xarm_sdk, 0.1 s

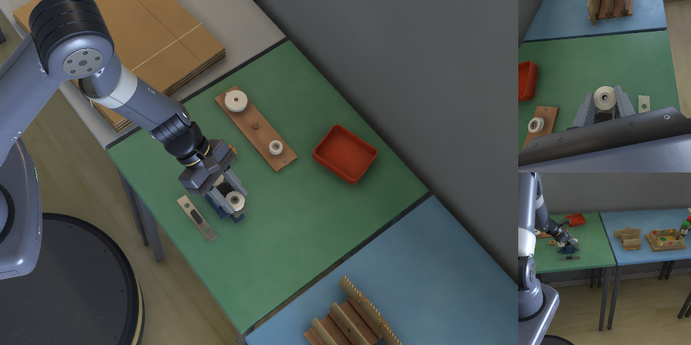R 557 -25 70, 48 -51 -71, -72 -69 1, 36. Base. Camera 435 -523 1292, 14 41 -90, 98 -21 5
arm.set_servo_cartesian([556.6, -25.0, 70.5, 179.1, -44.8, -45.4])
arm.set_gripper_position(276)
base.move(0.0, 0.0, 0.0)

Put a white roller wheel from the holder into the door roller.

arm.set_servo_cartesian([556.3, -24.9, 64.6, 179.2, -44.8, -45.5])
arm.set_gripper_position(201)
